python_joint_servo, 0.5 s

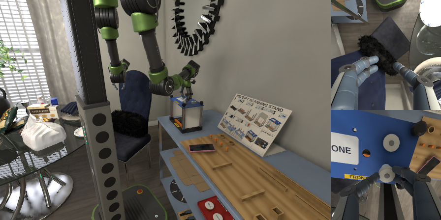R joints -19 13 94 35 -92 116, 515 -8 251, -1 -5 -100, -2 -100 5, 26, tips 0 -21 144, 12 22 146, -12 22 146. L joints 59 12 95 -42 -109 -94, 248 639 253, 0 0 -100, -93 37 0, 32, tips 0 25 145, 12 -24 146, -12 -25 147. Torso joints 831. Base. Camera -256 -867 582, 53 77 -34, 82 -57 -2
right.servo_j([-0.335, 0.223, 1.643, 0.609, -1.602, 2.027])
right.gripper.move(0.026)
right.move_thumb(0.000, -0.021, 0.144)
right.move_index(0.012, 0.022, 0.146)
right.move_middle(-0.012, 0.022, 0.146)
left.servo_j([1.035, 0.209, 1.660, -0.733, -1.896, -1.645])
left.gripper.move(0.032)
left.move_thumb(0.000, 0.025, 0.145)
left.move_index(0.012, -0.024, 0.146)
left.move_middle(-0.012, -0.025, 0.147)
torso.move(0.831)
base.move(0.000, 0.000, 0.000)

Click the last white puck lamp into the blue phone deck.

right.servo_j([-0.355, 0.225, 1.615, 0.568, -1.583, 2.025])
right.gripper.move(0.011)
right.move_thumb(0.000, 0.002, 0.135)
right.move_index(0.012, 0.001, 0.139)
right.move_middle(-0.012, 0.000, 0.138)
left.gripper.move(0.033)
left.move_index(0.012, -0.025, 0.146)
